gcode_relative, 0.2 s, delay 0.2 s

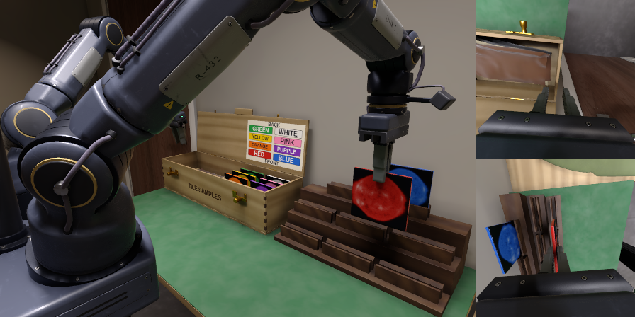R 527 -406 229, 0 0 -100, -100 0 0, 6. L 585 413 187, 21 1 -98, 0 100 0, 28. Base. Camera -38 -610 412, 66 71 -25, 73 -68 -3

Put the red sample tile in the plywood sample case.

T1 G91 G1 X0.4 Y44.2 Z7.3 A0.0 B0.0 C0.0 S3.8
T2 G91 G1 X0.0 Y0.3 Z-0.1
